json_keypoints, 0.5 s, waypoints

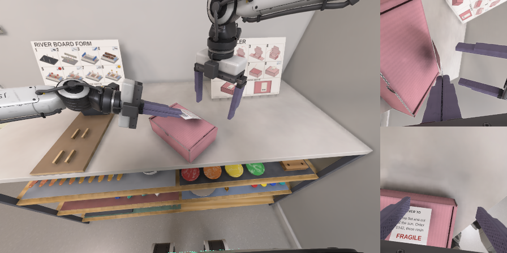R 508 -103 151, 5 -5 -100, -73 -69 0, 126. L 477 25 149, 18 -90 -40, 30 -33 89, 0. Base. Camera 150 -4 420, 70 -3 -72, -4 -100 0
{"right": {"points": [502.9, -97.4, 270.3, 561.5, -52.6, 150.7, 455.1, -153.1, 150.5]}, "left": {"points": [455.0, 133.3, 197.1, 480.1, 22.0, 158.3, 474.1, 28.8, 140.4]}, "base": [0.0, 0.0, 0.000]}

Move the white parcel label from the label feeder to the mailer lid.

{"right": {"points": [503.2, -97.3, 269.7, 537.2, -75.8, 150.0, 480.1, -129.8, 149.9]}, "left": {"points": [441.9, 148.5, 136.3, 469.1, 33.9, 111.1, 464.9, 38.9, 92.0]}, "base": [0.1, 0.0, 0.000]}
